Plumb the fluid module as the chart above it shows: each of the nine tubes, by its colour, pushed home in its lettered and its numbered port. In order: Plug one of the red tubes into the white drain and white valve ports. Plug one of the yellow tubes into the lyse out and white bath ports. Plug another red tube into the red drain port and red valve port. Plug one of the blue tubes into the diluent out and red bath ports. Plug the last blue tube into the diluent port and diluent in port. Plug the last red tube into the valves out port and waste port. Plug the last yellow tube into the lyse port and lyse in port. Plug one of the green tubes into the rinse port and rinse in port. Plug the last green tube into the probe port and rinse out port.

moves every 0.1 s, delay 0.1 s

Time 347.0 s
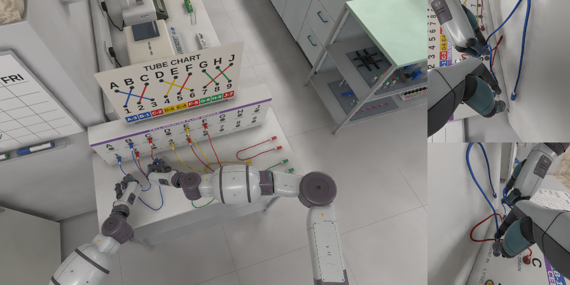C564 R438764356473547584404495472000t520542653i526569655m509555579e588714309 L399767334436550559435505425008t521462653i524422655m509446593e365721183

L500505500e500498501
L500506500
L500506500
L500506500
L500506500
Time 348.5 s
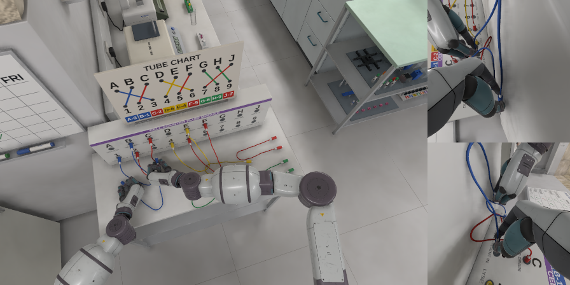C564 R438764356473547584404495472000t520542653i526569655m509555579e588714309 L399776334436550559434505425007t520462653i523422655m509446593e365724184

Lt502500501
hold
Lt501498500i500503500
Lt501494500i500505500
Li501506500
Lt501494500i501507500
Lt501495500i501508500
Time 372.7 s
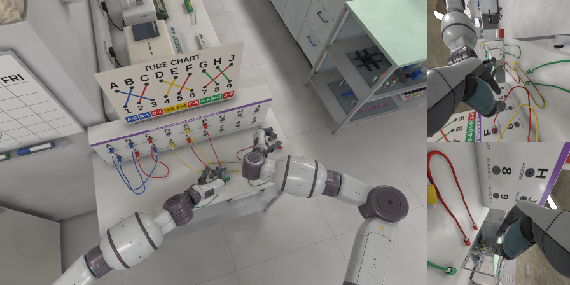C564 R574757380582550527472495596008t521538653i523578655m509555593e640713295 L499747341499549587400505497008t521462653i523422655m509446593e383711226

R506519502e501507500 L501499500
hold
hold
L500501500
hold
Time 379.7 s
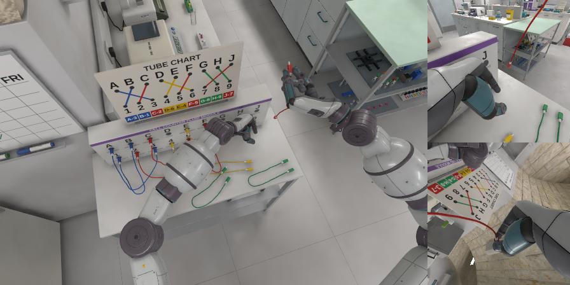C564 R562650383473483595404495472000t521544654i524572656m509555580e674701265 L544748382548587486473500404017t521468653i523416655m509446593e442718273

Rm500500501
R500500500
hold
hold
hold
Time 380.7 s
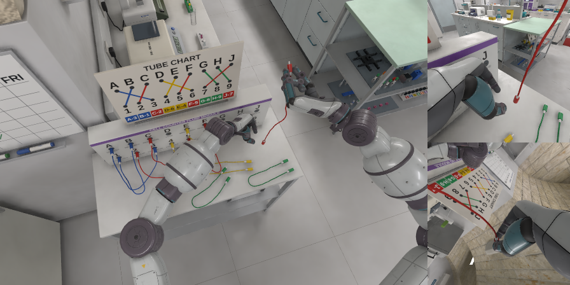C564 R562650383473483595404495472000t521544654i524572656m509555581e674701265 L544748381548587486473500404017t521468653i523416655m509446593e442718273

L518501480
L517500479
L512502485
L506501493
hold
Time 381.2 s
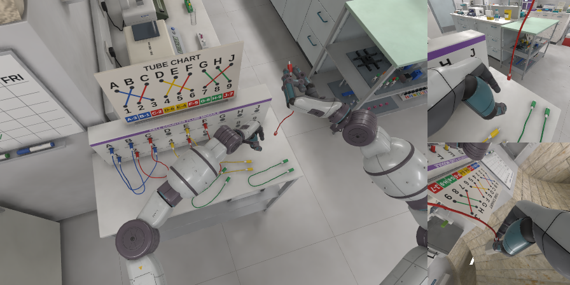C564 R562650383473483595404495472000t521544654i524572656m509555581e674701265 L551749373548587487473500404017t521468653i523416655m509446593e439716271

hold
hold
hold
hold
L500499500
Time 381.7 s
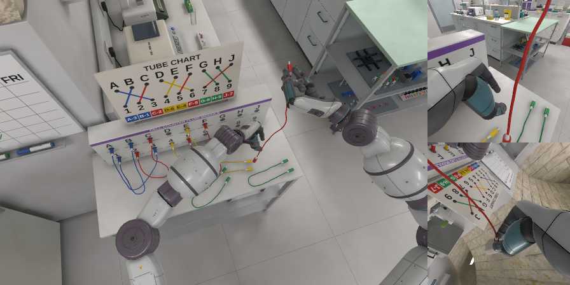C564 R562650383473483595404495472000t521544654i524572656m509555581e674701265 L551749373548587487473500404017t521468653i523416655m509446593e439716271

hold
hold
hold
hold
L514499503498499504500
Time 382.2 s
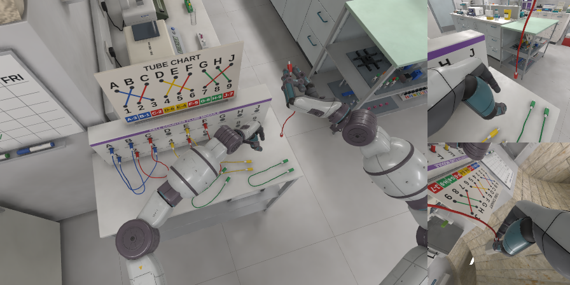C564 R562650383473483595404495472000t521544654i524572656m509555581e674701265 L551749373548587486473500404017t521468653i523416655m509446593e439716271

L525499505496499508500
L524498504497500507500
L510500502
hold
hold
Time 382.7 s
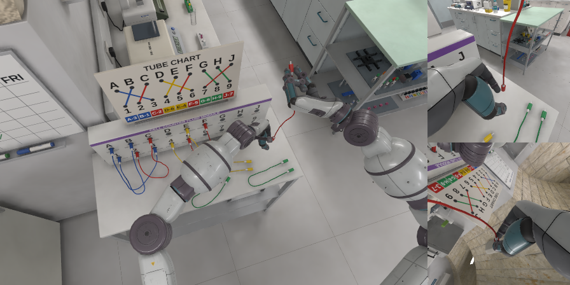C564 R563650383473483595404494472000t521544654i524572656m509555581e674701265 L558748374541590483474494404017t521468653i523416655m509446593e450712275

hold
hold
L502501500
L502501500e501497500
hold
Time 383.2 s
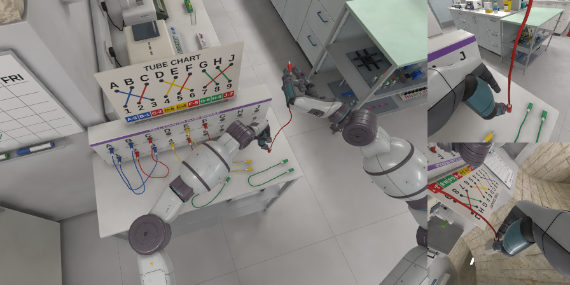C564 R562650383473483595404495472000t521544654i524572656m509555581e674701265 L558749374541590484474494404017t521468653i523416655m509446593e450712275

hold
hold
hold
hold
L483501494497500497500
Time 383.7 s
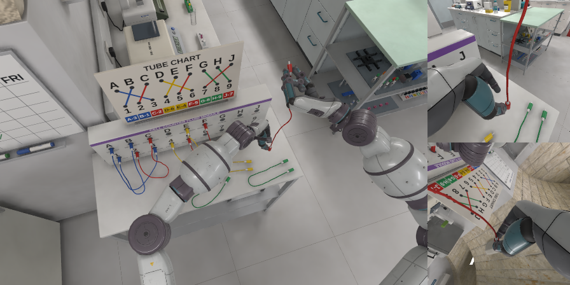C564 R562650383473483595404495472000t521544654i524572656m509555581e674701265 L558749374541590484474495404017t521468653i523416655m509446593e450711274

L469502488495500495500
L478503485496500495500e472508491
L502501485497500497500
L513500490
hold
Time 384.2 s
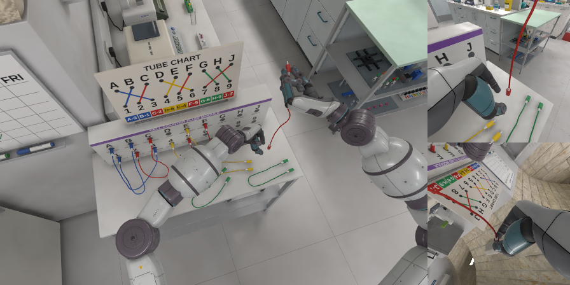C564 R561650383473483595404495472000t521544654i524572656m509555581e674701265 L553749368547586479473491404017t521468653i523416655m509446593e441714272

L501501500
hold
L498500500500500499500
hold
hold
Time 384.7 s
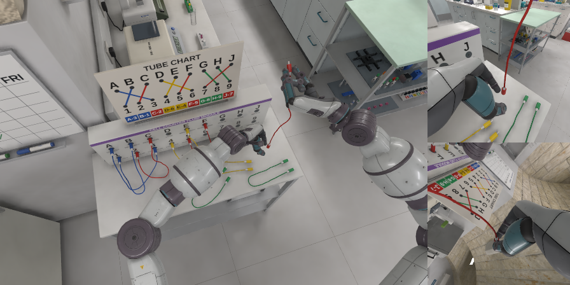C564 R562650383473483595404495472000t521544654i524572656m509555581e674701265 L553749368547586479473491404017t521468653i523416655m509446593e441714272

L491499513503500502500
L484499525505500503500
L494500522505500503500
L511502509503500502500e513495504
L515501501502500502500
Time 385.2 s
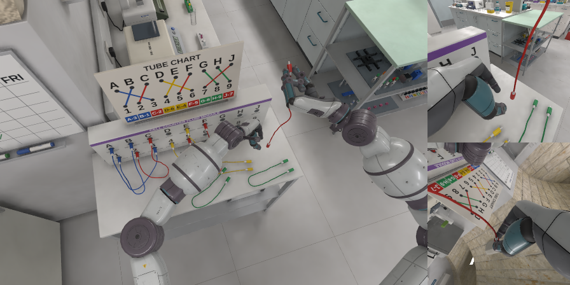C564 R562650384473483595404495472000t521544654i524572656m509555581e674701265 L552750375544588483473495404017t521468653i523416655m509446593e445714273

hold
hold
hold
hold
hold
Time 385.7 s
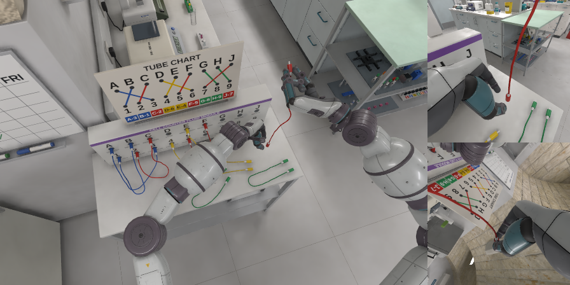C564 R562650383473483595404495472000t521544654i524572656m509555581e674701265 L553749375543589484474496404017t521468653i523416655m509446593e446713273

hold
L500500500
hold
hold
hold
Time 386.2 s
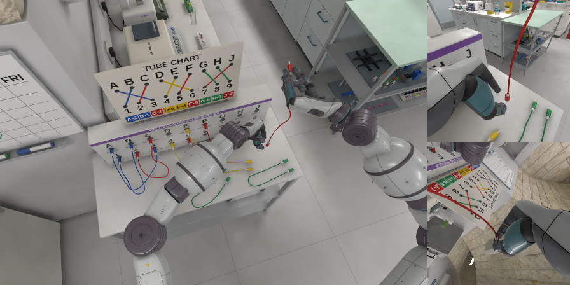C564 R562650383473483595404495472000t521544654i524572656m509555581e674701265 L553749375543589484474496404017t521468653i523416655m509446593e446713273

hold
L510501499500500498500t500496500i501505500
L517502499500500497500t500495500i501506500
L516503499t500495500i501506500
L506501500500500499500t500496500i501506500
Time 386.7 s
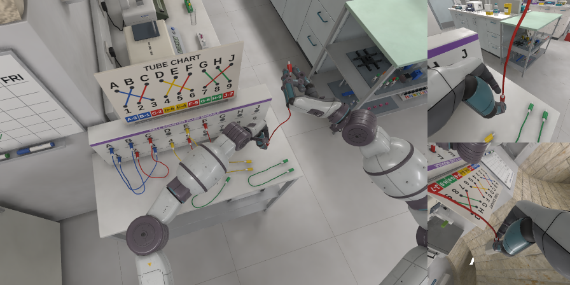C564 R562650383473483595404495472000t521544654i524572656m509555581e674701265 L558750375545588484473496404010t521464653i524421655m509446593e448714274

L500500500t500497500i501506500
Lt500496500i501506500
Lt500496500i500506500
Lt500496500i500506500
Lt500499500i500503499
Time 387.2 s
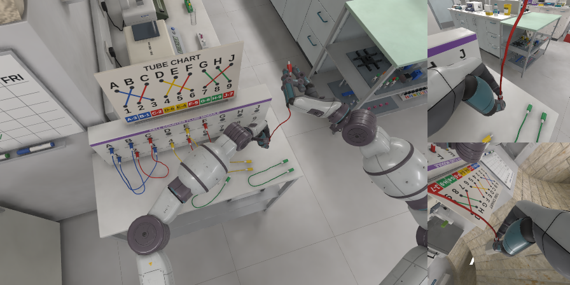C564 R562650383473483595404495472000t521544654i524572656m509555581e674701265 L558750375546587484474496404002t522460653i524428656m509446593e448715274

Lt500495498i501506497m500500499
Lt501491497i502509496m500501496
Lt501489497i502510497
Lm500500496
Lm500500496
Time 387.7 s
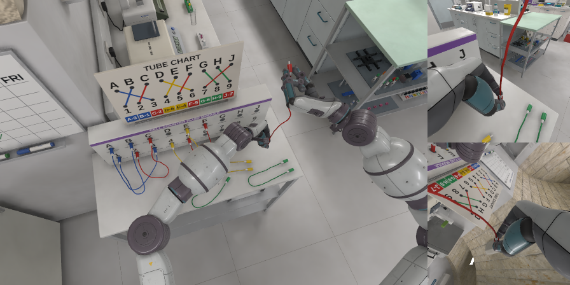C564 R562650383473483595404495472000t521544654i524572656m509555581e674701265 L558750375546587484474496404000t521459653i525430655m509446589e448715274

Lm500500496
Lm500500496
R505505500499499499500t501509497 L499500499502501501500t502487496i502514495m500500496
R515515500497499499500i501492497m500500499 L498499498505504504500t502486495i502515494m500500496
R527526501494500498500m500500498 L497499497509506508500t502484495i502516494m500500496
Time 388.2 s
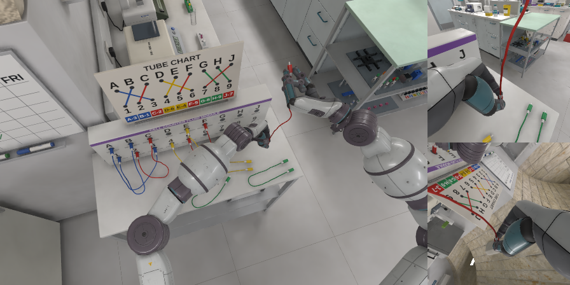C564 R563651383473484595404495472000t521544653i524573656m509555581e674702265 L558750375545588485473498404000t521458653i525430655m509446583e448715274

R536535500492500498500 L496498496511508511500m500499497
R541539500491500498500t501509497i501490497e519518479 L495498495513509513500e495482496
R543542500491499497500t502511497i502489497m500501499e519515477 L494498495514509514500
R539531497492499497500t502513496i502487496e516510479 L495491492514509513500
R532512490492499497500t501514496i502486496 L495476487512509512500
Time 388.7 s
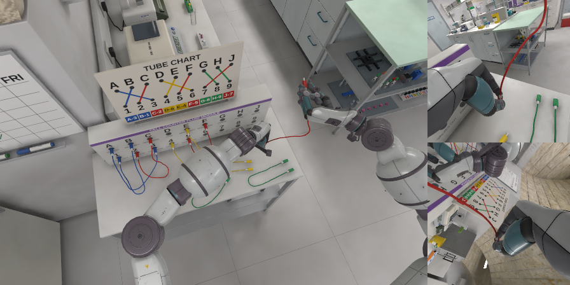C564 R584671383472499596404495472000t521544653i524573656m509556579e684711254 L554749373522597502456512411000t521459653i524430655m509445579e445706272

R516502486492500498500t502516495i503484495 L493467486513509512500
R497512488491500497500t502517494i503483494 L487474489516511515500
R482531495489500496500 L481491494518512517500
R475545504489500496500t502512496i502487496 L478504500518512517500e483488490
R474552508489499497500t501507498i501492498 L478512503518512517500e484491491
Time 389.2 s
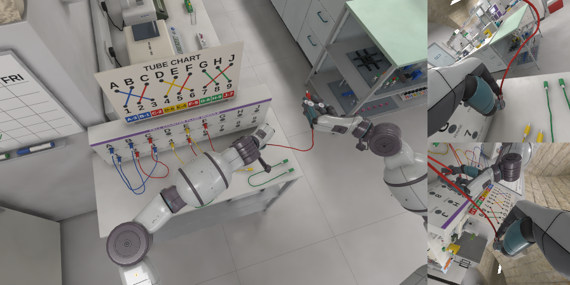C564 R583683379472516594404495472000t521545653i524572656m509556579e685711253 L546740369499596529436522426000t521458653i524430655m509445579e437696267

R475554507489499497500t502508498 L478513502518513518500e483495491
R476552505490499497500t502509498i501490497 L478512501518513518500e483496491
R475552505490500497500t501508498i501491497 L477512501518513517500e481498490
R474552506490500497500 L477512501518513517500
R475553507489499496500e487499517 L476515502518512517500
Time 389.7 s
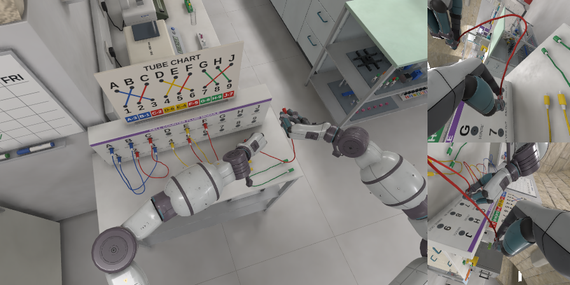C564 R571708382472532590404494472000t521544653i524573656m509556579e682712258 L536744372483580557417520447000t521458653i524430655m509445579e430694264

R475553507490499496500e486499518 L476515503518512517500
R476551508490499497500t501510497i501491497e484501520 L475518503518512517500
R478548510491500497500t501509498i501492498e483503521 L472524504516510514500
R483538514494500498500e484503519 L470537507511507510500
R487526519497500499500t502509497i502490497e484502518 L471538514506504505500
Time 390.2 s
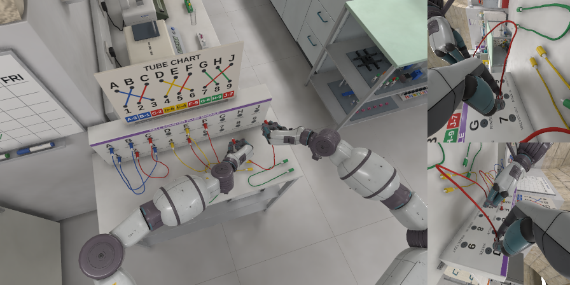C564 R558736387473549583404495472000t521545653i524573656m509556579e673713269 L521755375478552582405507470000t521458653i524430655m509445579e417704258

R490514525i502490497 L477528522
R493505523 L486513522
R496501513i501491498 L495503513500500500500
hold
R501498499
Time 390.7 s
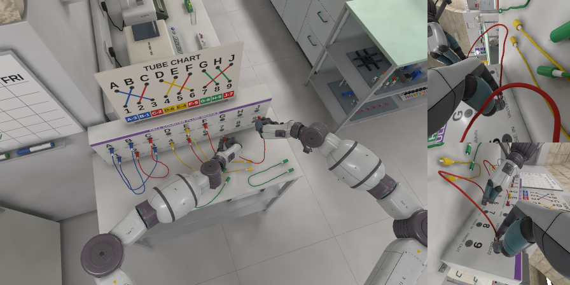C564 R555740395473550582404495472000t521545653i524573656m509556579e667714275 L514763383478550584404505472000t521458653i524430655m509445579e416710259

hold
hold
hold
R500501501 L499501501
hold
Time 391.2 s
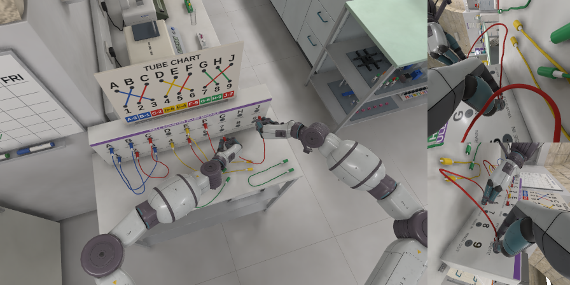C564 R555739395473550582404495472000t521545653i524573656m509556579e667714275 L514763383478550584404505472000t521458653i524430655m509445579e416710259

hold
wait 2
R499499504499500500500t501509498i501489497 L499501508t503482495i503517494m500499499
R499499509t501510497i502489496 L497501516t503480494i503519493
R498499512499500499500 L496501518
R498501512 L495501514i504520492
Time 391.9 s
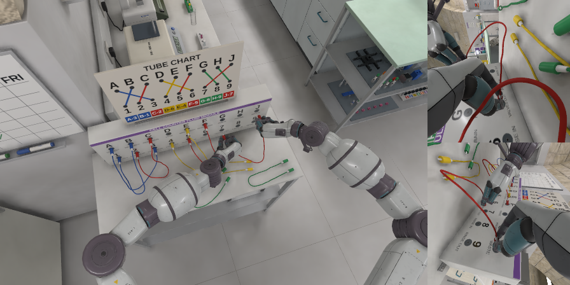C564 R555739397473551582404495472000t521544653i524572656m509556579e665714277 L513763387478550584404505472000t521458653i524430655m509444578e419710260

R497499509 L496500509
R498500506 L498500505
R497499504 L500500504
R497500503 L502501504
R498500503 L500501504
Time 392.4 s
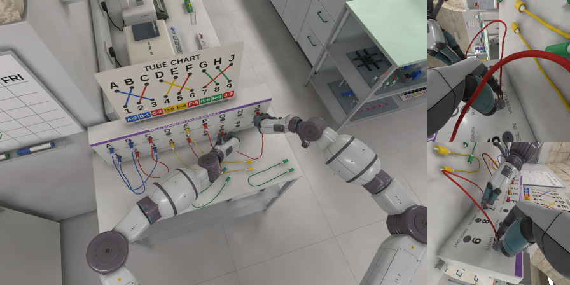C564 R554739401473551582404495472000t521545653i525573656m509556579e662714280 L512763391478550584404505472000t521458653i526430655m509444578e420709261

R499501503t501512496i501487496 L498501503e503494501
Rt501514496i502485496 Le501495500
R500501503t502516495i503483494
Rt501518494i503481493
Rt502520493i503479492
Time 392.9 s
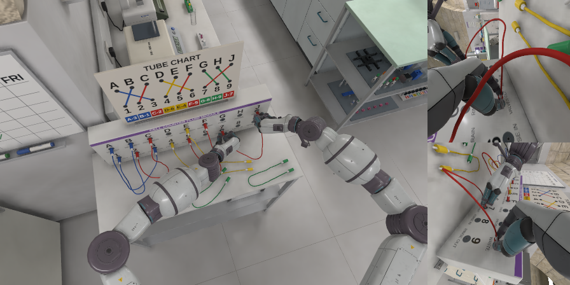C564 R554739401473551582404495472000t522545653i525572656m509556579e662715280 L512764391478550584404505472000t522458653i526430655m509444578e421708261

Rt502521493i503479492
hold
hold
hold
hold
